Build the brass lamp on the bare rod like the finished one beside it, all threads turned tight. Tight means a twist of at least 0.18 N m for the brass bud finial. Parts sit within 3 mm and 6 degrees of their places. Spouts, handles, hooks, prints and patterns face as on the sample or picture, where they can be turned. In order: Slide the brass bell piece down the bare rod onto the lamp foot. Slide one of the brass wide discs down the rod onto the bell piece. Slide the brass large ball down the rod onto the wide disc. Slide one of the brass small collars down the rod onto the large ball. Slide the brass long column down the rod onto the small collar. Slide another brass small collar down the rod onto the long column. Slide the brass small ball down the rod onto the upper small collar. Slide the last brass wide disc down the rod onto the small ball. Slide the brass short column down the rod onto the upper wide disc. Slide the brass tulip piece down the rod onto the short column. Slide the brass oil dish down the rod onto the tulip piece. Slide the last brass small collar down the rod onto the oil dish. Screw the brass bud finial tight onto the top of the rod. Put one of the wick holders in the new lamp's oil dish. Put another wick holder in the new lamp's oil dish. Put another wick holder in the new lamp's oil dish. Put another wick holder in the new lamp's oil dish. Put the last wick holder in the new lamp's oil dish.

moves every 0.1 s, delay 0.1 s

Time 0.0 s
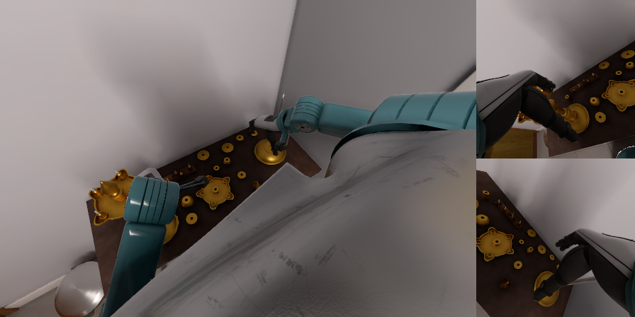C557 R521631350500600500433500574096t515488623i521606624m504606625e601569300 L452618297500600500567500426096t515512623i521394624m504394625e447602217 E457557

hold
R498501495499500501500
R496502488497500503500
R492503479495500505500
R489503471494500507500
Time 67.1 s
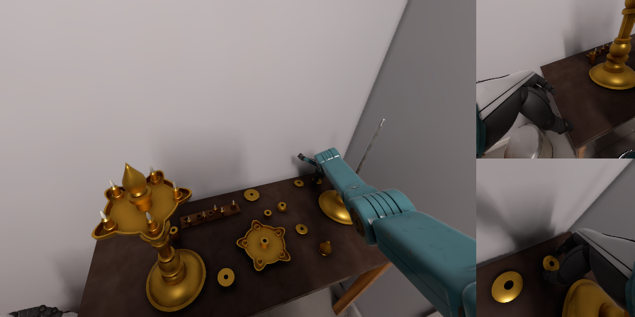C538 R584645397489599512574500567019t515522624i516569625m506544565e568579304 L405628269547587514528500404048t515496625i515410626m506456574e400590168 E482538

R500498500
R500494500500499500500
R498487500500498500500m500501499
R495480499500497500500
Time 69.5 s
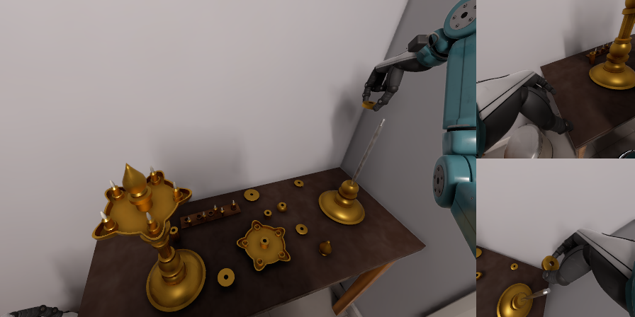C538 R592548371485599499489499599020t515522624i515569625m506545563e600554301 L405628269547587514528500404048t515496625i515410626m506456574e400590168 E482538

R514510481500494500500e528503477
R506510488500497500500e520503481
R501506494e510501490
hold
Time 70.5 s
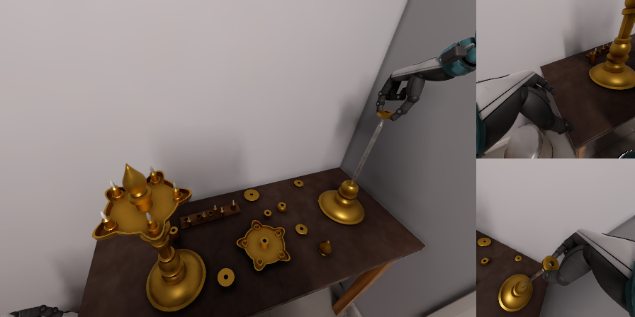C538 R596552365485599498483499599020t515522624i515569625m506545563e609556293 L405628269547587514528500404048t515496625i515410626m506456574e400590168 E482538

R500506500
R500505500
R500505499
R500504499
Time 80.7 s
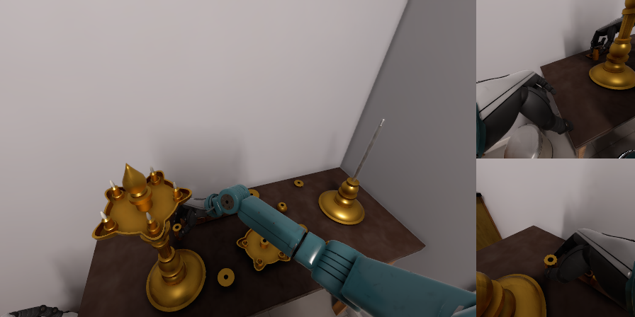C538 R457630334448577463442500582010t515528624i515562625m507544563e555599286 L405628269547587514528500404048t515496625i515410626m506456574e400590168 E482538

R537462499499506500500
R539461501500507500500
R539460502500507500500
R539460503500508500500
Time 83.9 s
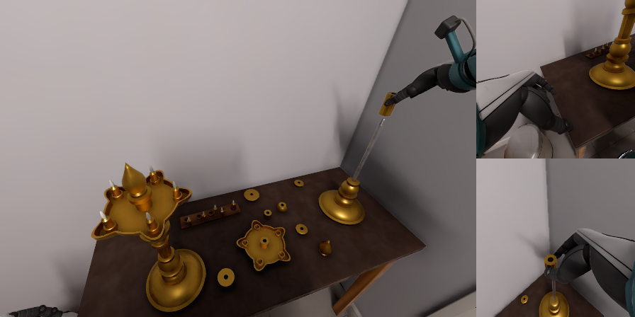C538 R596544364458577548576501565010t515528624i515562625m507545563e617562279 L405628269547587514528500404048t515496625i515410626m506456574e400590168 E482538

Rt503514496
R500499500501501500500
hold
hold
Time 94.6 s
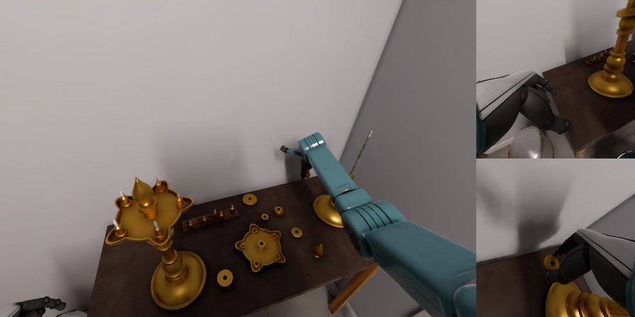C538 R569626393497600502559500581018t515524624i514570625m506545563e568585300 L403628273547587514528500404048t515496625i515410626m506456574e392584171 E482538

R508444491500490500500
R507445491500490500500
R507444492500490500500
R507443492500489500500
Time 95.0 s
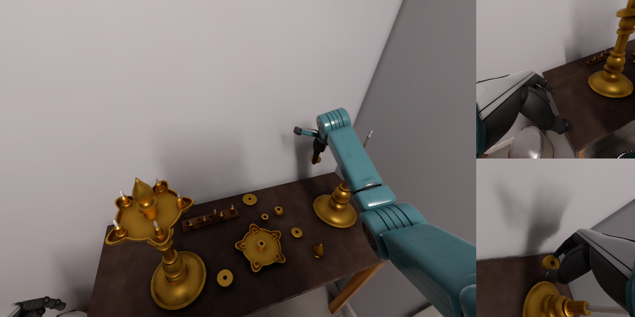C538 R572603389497600502547499588018t515524624i514570625m506545563e576583300 L404628273547587514528500404048t515496625i515410626m506456574e392584171 E482538

R508444491499488500500
R509445490499488500500
R510445490500487501500
R512446489500486501500
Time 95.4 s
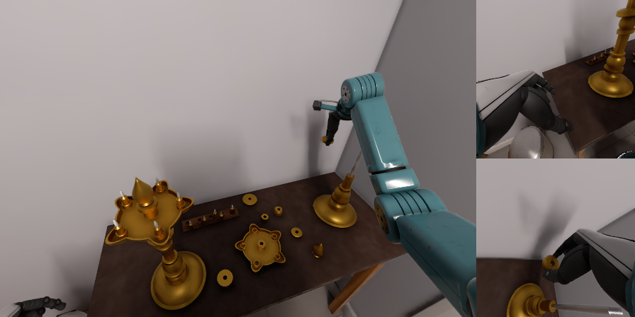C538 R576579385497600501530500595018t515524624i514570625m506545563e581574304 L404628273547587514528500404048t515496625i515410626m506456574e392584171 E482538

R515448486500485500500
R521454482500484500500
R528462477500483500500
R531479476500485500500
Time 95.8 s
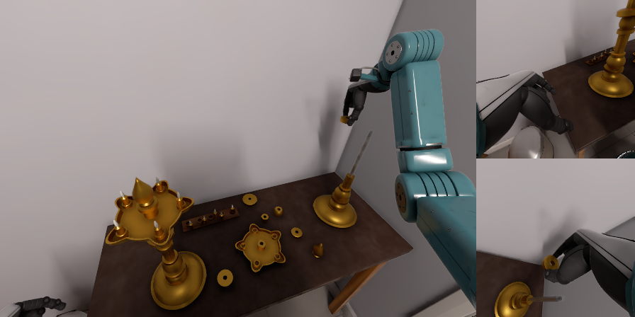C538 R584560377497600501507499600018t515524624i514570625m506545563e589564305 L404628273547587514528500404048t515496625i515410626m506456574e392584171 E482538

R529498477500490500500e532500481
R523510482499494500500e532504477
R515512488499497500500e525503480
R507508494e515502487
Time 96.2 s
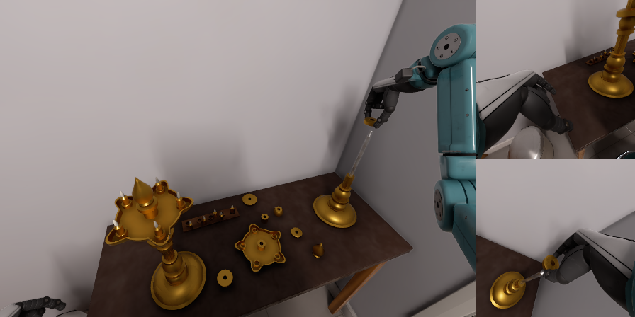C538 R594561370497600500496500600018t515524624i514570625m506545563e601565297 L403628273547587514528500404048t515496625i515410626m506456574e392585171 E482538

R502503498
hold
R500500500t500515496
hold
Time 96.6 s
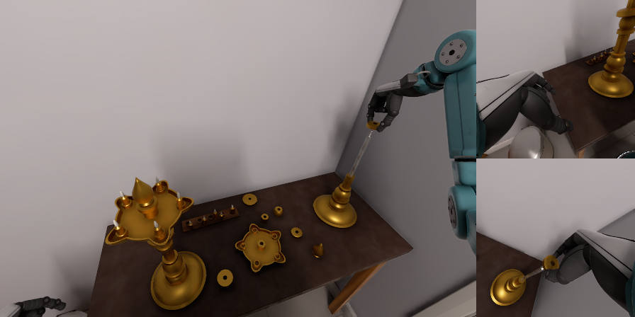C538 R595562369497600500496500600018t515524624i514570625m506545563e603565295 L404628273547587514528500404048t515496625i515410626m506456574e392585171 E482538

R500501500
R499504500
R499506500
R500506500
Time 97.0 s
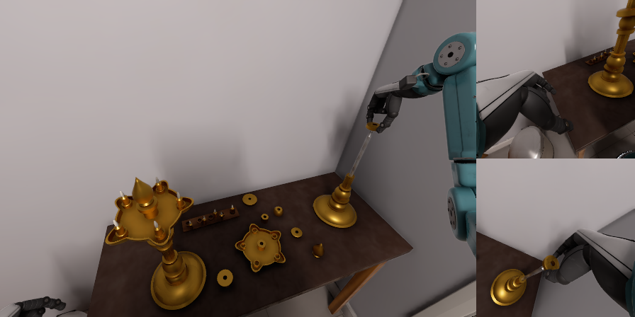C538 R595564369497600500496500600018t514524624i514570625m506545563e603566295 L404628273547587514528500404048t515496625i515410626m506456574e392585171 E482538

R500505500
R500505500
R500505500
hold
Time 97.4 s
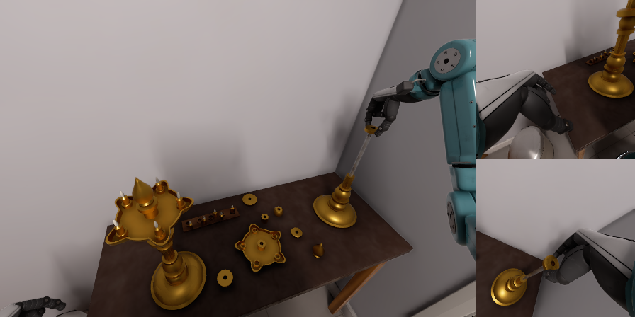C538 R595566369497600500496500600018t514524624i514570625m506545563e603568294 L404628273547587514528500404048t515496625i515410626m506456574e392584171 E482538

hold
hold
R501504500500500504500
R501508500500500508500
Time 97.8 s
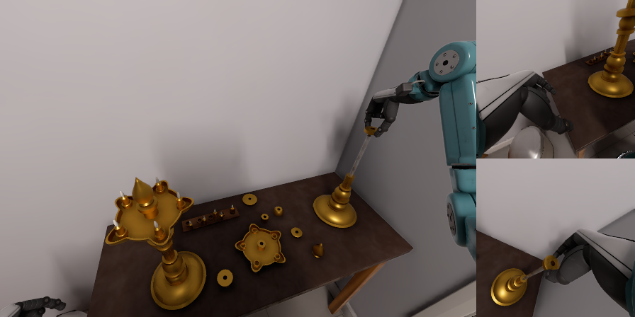C538 R595567369495600500496500600018t514524624i514570625m506545563e603568294 L404628273547587514528500404048t515496625i515410626m506456574e392584171 E482538

R502511500499500510500
R502511500499500510500
R502511500500500511500
R502512500500500513500
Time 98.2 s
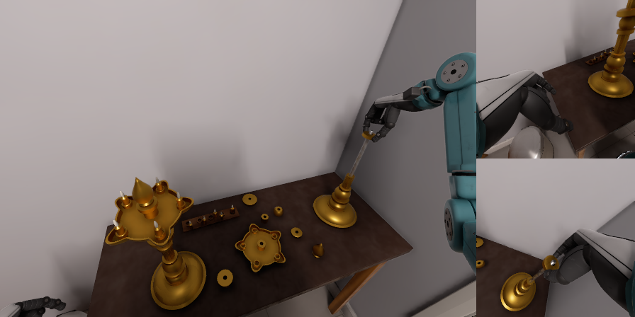C538 R595571369479598499496500600018t514524624i514570625m506545563e602572292 L404628273547587514528500404048t515496625i515410626m506456574e392584171 E482538

R503515500499500513500
R503520500499500511500
R502528500500500507500
R501535500
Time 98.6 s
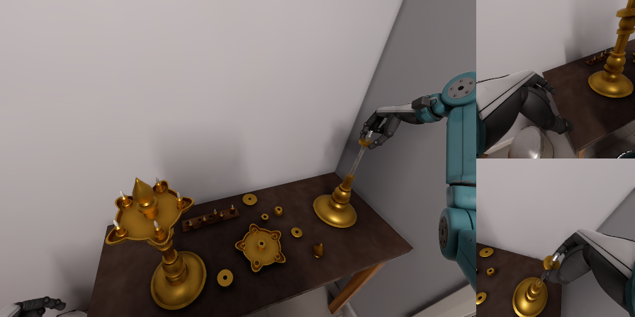C538 R595580369464593499496499600018t514524624i515570625m506545563e601577290 L404628273547587514528500404048t515496625i515410626m506456574e392584171 E482538

R500539500
R500539500
R500540500
R500538500
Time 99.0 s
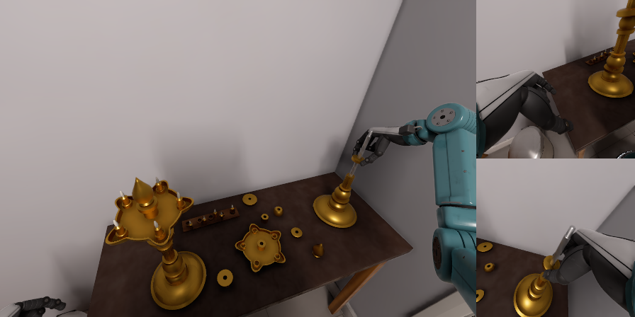C538 R595596369464593499496499600018t514524624i514570625m506545563e599585284 L404628273547587514528500404048t515496625i515410626m506456574e392584171 E482538

R500531500
R500523500
R501515500
R500509500
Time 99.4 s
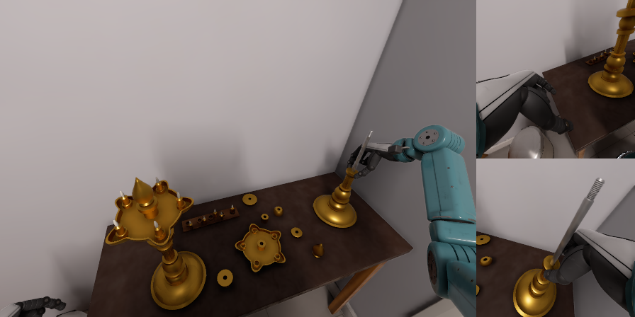C538 R595607369464593499496499600018t514524624i515570625m506545563e597589282 L404628273547587514528500404048t515496625i515410626m506456574e392584171 E482538

R500504500
hold
hold
Rt500507499i501493499
Rt500499500i500499500
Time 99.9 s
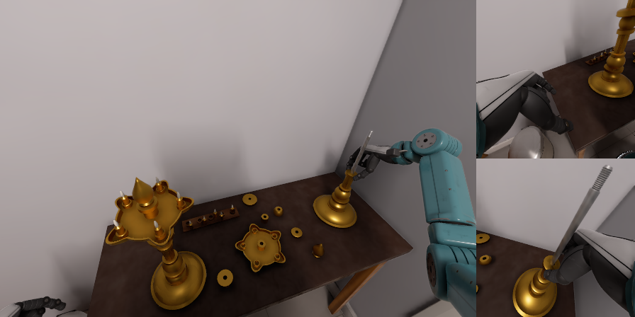C538 R595608369464593499496499600018t514524624i515570625m506545563e597589281 L404628273547587514528500404048t515496625i515410626m506456574e392584171 E482538

R500500500i500501500
R501498500t500499500i500501500
R504495501t500499500i500502500
R509493500t500498500i500503500
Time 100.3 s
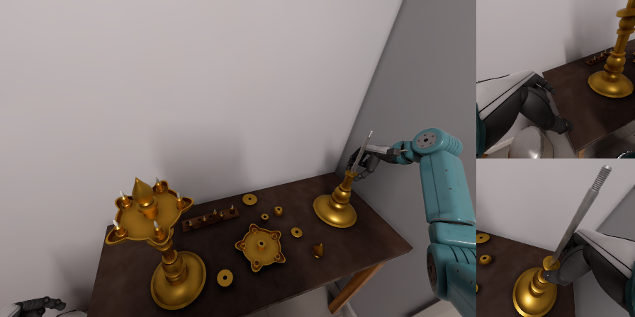C538 R596607369464593499496500600021t514522625i514572625m506545563e597589282 L404628273547587514528500404048t515496625i515410626m506456574e392585171 E482538

R513491498500504499500t500491500i500508500m500499504
R515490494500509498500t501489500i501510500m500499506
R516489488500513498500m500500506
R515490482500516498500m500500506
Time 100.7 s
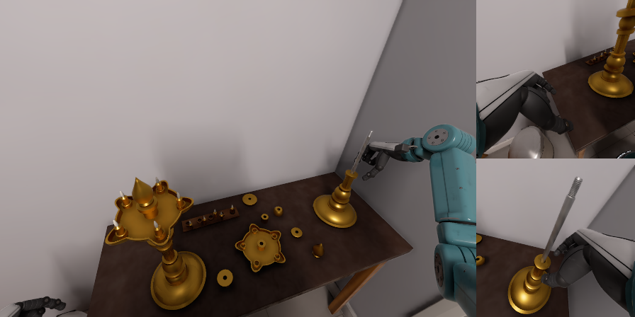C538 R602603366466594503507499600035t515512625i515582625m506544568e599589279 L404628273547587514528500404048t515496625i515410626m506456574e392584171 E482538

R509494475499518498500m500500506
R500499469499518499500e491522474
R485508466500518501500
R472516466501516503500
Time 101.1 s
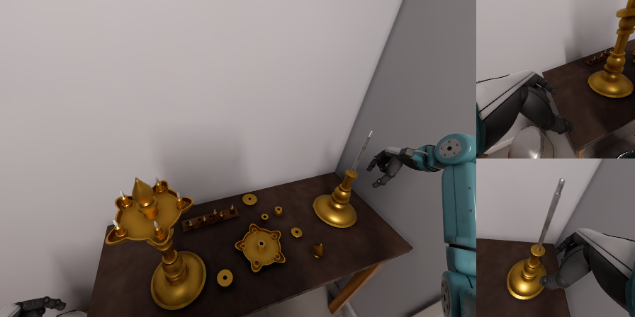C538 R602603355469594512533499594038t515511624i515583625m506544574e596598268 L403628273547587514528500404048t515496625i515410626m506456574e392585171 E482538

R463523472501513504500
R458526481501510505500
R455529491502507505500
R454531499502504504500
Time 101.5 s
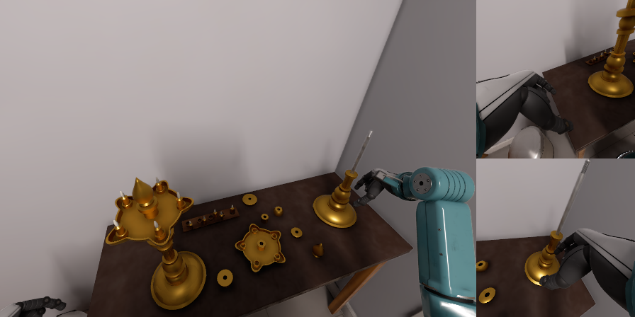C538 R585613346465592520548499588038t515510624i515583625m506544574e581609255 L404628273547587514528500404048t515496625i515410626m506456574e392585171 E482538

R455531505502503504500e473511486
R456531510502502504500e489505488
R457532514502502504500e496502493
R459532516502502503500e497501500
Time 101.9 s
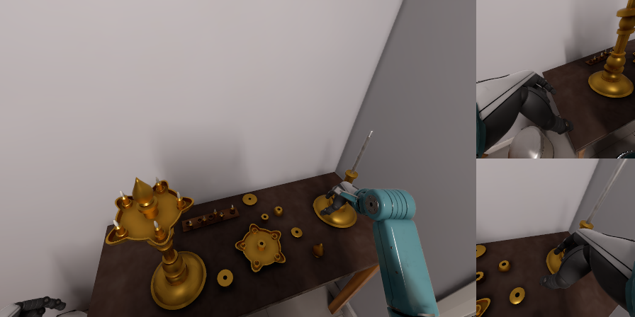C538 R566626350461589524552500586038t515510624i515583625m506544574e574612250 L403628273547587514528500404048t515496625i515410626m506456574e392585171 E482538

R460533518502501503500e496501506
R462532520502501503500e492500511
R466529519e488500513
R471525517501501501500e491499514
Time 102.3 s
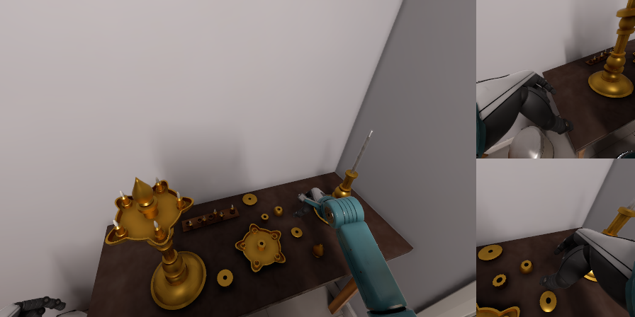C538 R550640358459587526553500585038t515510624i515583625m506544574e571612254 L404628273547587514528500404048t515496625i515410626m506456574e392584171 E482538

R479519513501501501500e493499512
R486513510
R493506505
R498502501
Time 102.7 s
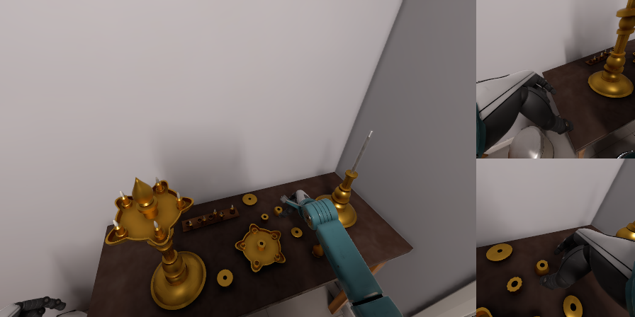C538 R543646363458587527554500584038t515510624i515583625m506544574e568612258 L404628273547587514528500404048t515496625i515410626m506456574e392584171 E482538

hold
R500500500
R499501501t500503500i500497500
R497509503t500505500i500495500e503499504
R494517506t500505500i500495500e505497508
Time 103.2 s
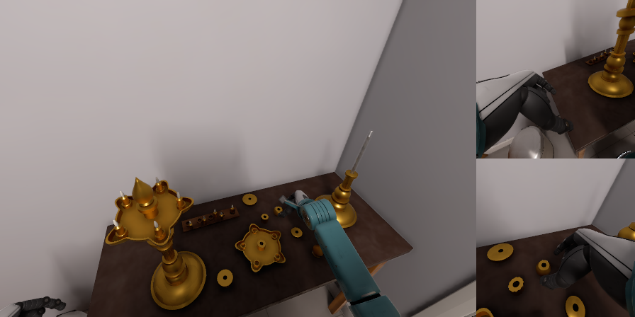C538 R542647363458587527554500584034t515513624i515580625m506544574e568612259 L404628273547587514528500404048t515496625i515410626m506456574e392584171 E482538

R494519507t500504500i500495500e501498508
R495516505t500504500i500495500
R496511503t500504500i500495500
R497506502t500504500i500495500
